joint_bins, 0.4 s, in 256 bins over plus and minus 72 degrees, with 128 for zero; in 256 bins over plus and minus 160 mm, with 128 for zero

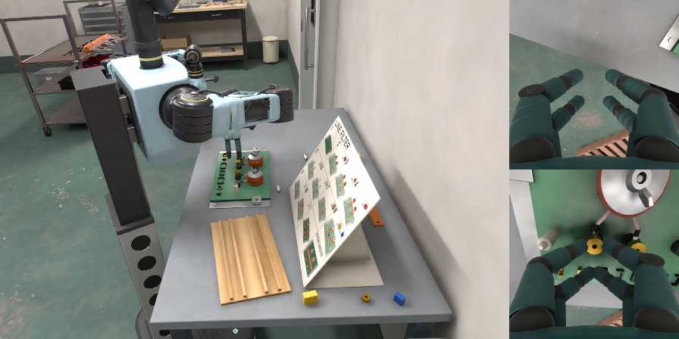R joints 80 -8 -104 90 -100 78 31, 312 127 45, 0 -1 -100, -37 -93 1, 12, tips 18 -13 130, 19 15 131, -19 4 128, -19 -5 127. L joints 118 111 -117 134 -97 96 -74, 299 403 149, 0 0 -100, -16 -99 0, 25, tips 19 20 131, 19 -20 131, -19 -20 131, -19 20 131. Torso joints 749. Base. Camera -151 -980 713, 38 76 -53, 88 -47 -6

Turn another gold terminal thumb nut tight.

128 127 128 127 127 129 141 1 128 128 128 128 128 128 128 128 128 128 128 128 128 128 128 128 128 128 128 56 128 128 128 128 128 128 128 128 128 128 128 128 128 128 128 128
